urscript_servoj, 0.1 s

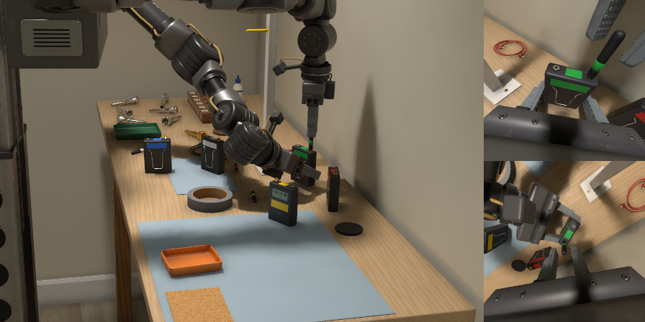R joints 89 -3 -108 57 -75 9 167, 598 -38 928, 0 0 -100, 26 97 0, 26. L joints 50 -12 -98 56 -2 -97 -61, 588 -18 823, 73 49 -48, 56 -83 0, 65. Torso joints 798. Base. Camera 244 -1765 1463, 11 94 -33, 99 -10 2
servoj([1.5614, -0.0577, -1.8863, 0.9981, -1.3016, 0.1633, 2.9084]) # right
rq_move(195) # right
servoj([0.8746, -0.2086, -1.7116, 0.9703, -0.0409, -1.6996, -1.0576]) # left
rq_move(105) # left
set_torso([0.798])
set_base([0.000, 0.000, 0.0000])

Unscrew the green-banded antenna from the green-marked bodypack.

servoj([1.5323, -0.0644, -1.8972, 0.9743, -1.2820, 0.1494, 2.8962]) # right
rq_move(200) # right
rq_move(128) # left
set_base([0.000, 0.000, -0.0004])
